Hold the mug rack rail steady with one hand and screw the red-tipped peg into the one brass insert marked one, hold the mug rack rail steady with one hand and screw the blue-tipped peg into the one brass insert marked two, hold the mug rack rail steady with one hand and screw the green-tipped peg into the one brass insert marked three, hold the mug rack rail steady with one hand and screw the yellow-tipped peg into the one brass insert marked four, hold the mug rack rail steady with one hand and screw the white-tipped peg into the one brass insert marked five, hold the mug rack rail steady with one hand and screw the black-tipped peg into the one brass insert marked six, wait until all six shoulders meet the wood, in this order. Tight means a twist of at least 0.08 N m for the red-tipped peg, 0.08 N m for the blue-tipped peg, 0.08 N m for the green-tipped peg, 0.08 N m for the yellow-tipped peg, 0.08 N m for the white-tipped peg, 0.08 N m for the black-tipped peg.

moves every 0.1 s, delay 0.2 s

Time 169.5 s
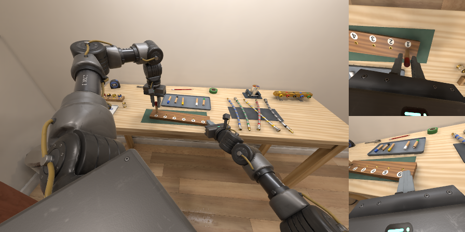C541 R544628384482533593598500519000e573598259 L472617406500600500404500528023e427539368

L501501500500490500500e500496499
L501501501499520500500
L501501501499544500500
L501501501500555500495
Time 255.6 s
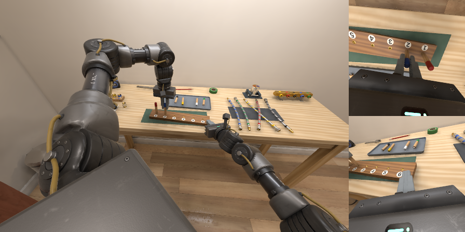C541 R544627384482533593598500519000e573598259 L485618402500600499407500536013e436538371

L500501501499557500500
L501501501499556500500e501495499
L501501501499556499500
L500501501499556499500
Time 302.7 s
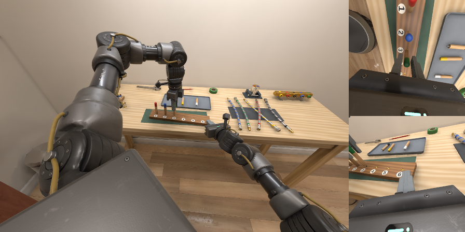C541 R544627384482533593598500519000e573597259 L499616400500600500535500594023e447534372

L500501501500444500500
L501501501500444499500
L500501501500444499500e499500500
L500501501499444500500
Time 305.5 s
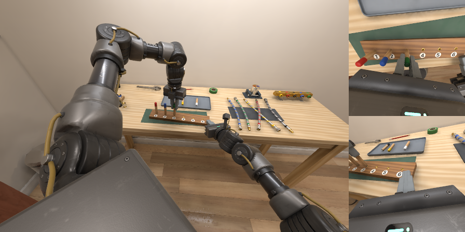C541 R544627384482533593598500519000e573598259 L499617400500600500589500455013e448529371

L501501501500557500500e499501500
L501501501500556500500
L501501501500556500500
L501501500500556500500e498501500
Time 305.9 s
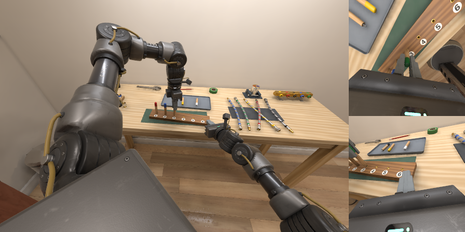C541 R544627384482533593598500519000e573597259 L499616400500600500516500401013e448529371

L501501500500556500500
L501501500499557500500
L501501500500553500500
L501501500500533500500
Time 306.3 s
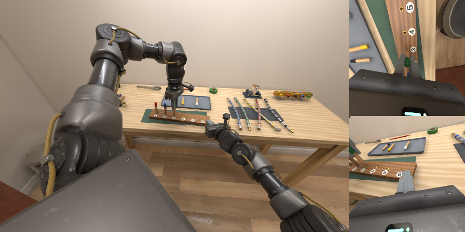C541 R544627384482533593598500519000e573597259 L499616400500600500438500421013e448529371

hold
L501501501500502500500
hold
hold
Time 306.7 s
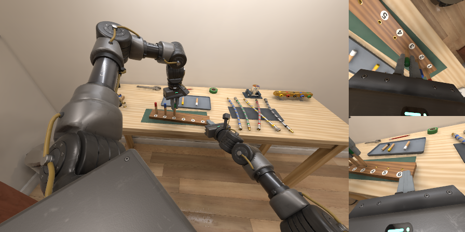C541 R544627384482533593598500519000e573597259 L499616400500600500408500461013e449528370

L501501501500499500514
L501501501500495500510
L501501500500476500500
L500501500500455500500
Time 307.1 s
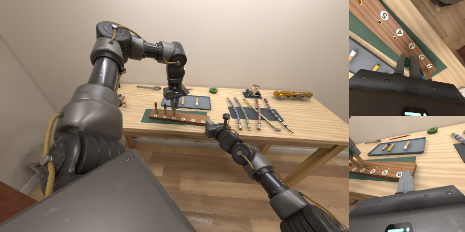C541 R544627384482533593598500519000e573597259 L499616400500600500408500460014e449528370

L500501501500445500500
L500501501500444500500
L501500501500445500500
L500500501500444500500
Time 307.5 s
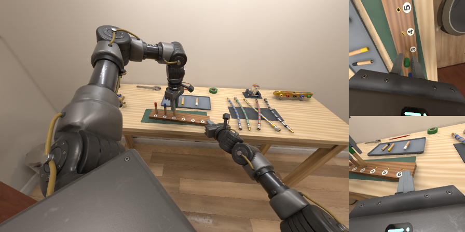C541 R544627384482533593598500519000e573597259 L499617400500600500451500413023e448530371

L500501501500443500500e498504501
L500502501500444500500
L501501501500444500500
L501501500500444500500
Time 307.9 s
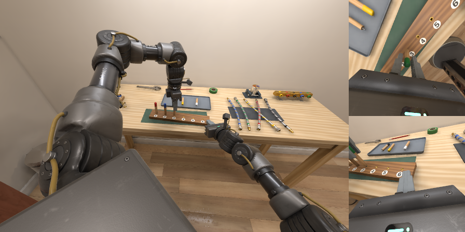C541 R544627384482533593598500519000e573598259 L499617400500600500530500405023e447533372

L501501500500443500500e499502500
L500501501500444500500e500496499
L500500501500444500500
L501500500500444500500
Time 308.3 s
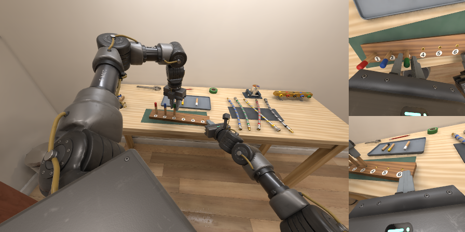C541 R544627384482533593598500519000e573597259 L499617400500600500591500458023e447535372

L500501500500444500500e500497499
L500501501500444500500
L501500501500444500500
L500501501499444500500e501502501
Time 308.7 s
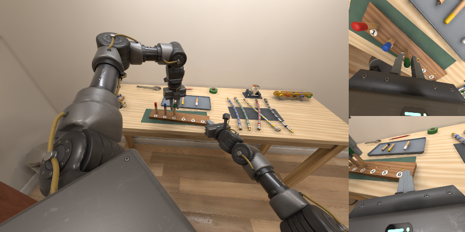C541 R544627384482533593598500519000e573597259 L498617399500600500592500538023e447534372

L500501501500444500500e502494499
L501501501500444500500
L501500500500443500500
L500501501499444500500e500500500
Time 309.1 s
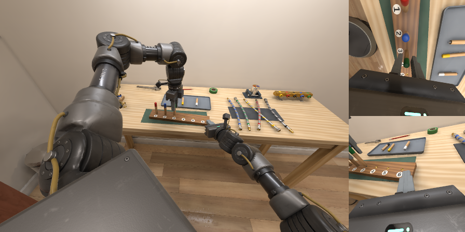C541 R544627384482533593598500519000e573597259 L499617400500600501534499594023e447534372

L500501501500444500500
L500501501500444500500e500500500
L500501500500444500500
L501500501500443500500e502498500
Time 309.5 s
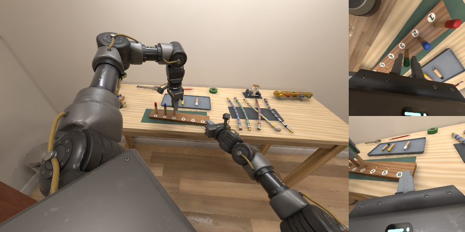C541 R544627384482533593598500519000e573597259 L499617400500600500454500589023e447534372

L501501501500443500500
L501501501500447500493e500500500
L500501500500467500500
L500500500500491500500
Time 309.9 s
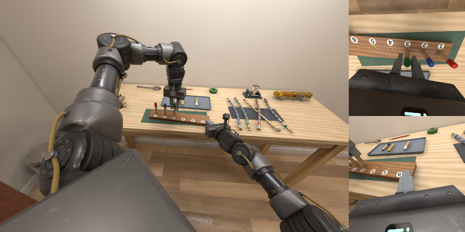C541 R544627384482533593598500519000e573598259 L499617400500600500403500525023e447535372

L500501501499520500494
L500501501499544500500
L501501501500555500495e501492498
L501501501500557500500
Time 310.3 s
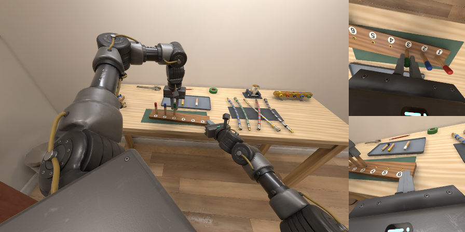C541 R544627384482533593598500519000e573598259 L499617400500600500404500527013e447535372

L501501501500556500495
L500501501500556500500
L500501501500556500500e501493498
L500501501500557500500
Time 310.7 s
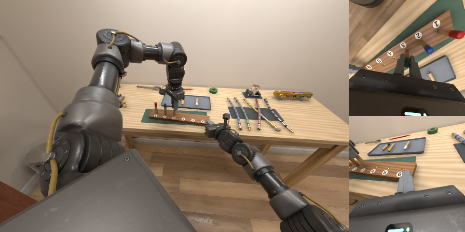C541 R544627384482533593598500519000e573597259 L499617400500600500446500584013e447532372

L501501501500556500500
L501501501500556500500
L501501501500557500500
L501501501500556500500
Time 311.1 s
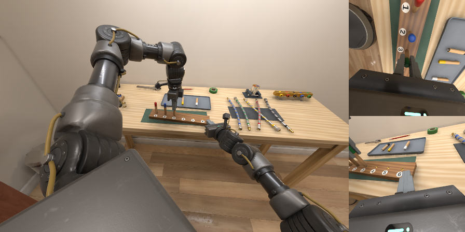C541 R544627384482533593598500519000e573597259 L499617400500600500536500593013e448530371

L500501501500557500500e499502501
L500501501500556500500
L500501501500556500500
L500501501500556500500e500501500
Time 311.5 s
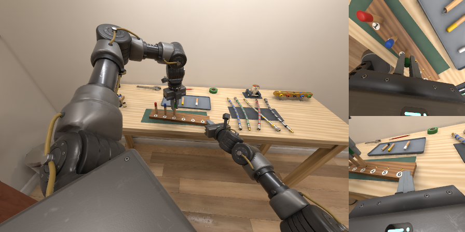C541 R544627384482533593598500519000e573597259 L499617400500600500589500546013e448529371

L501501501500557500500
L500501501500557500500
L500501501500556500500e499501500
L500501501500556500500
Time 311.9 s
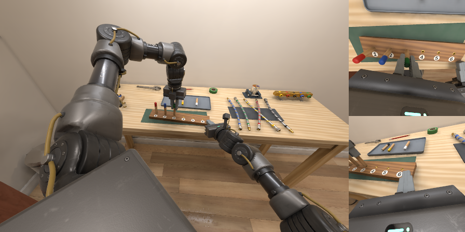C541 R544627384482533593598500519000e573598259 L499617400500600500589500455013e448529371

L500501501500556500500
L501501501500557500500e499503501
L501501501500557500500
L500501501500557500500
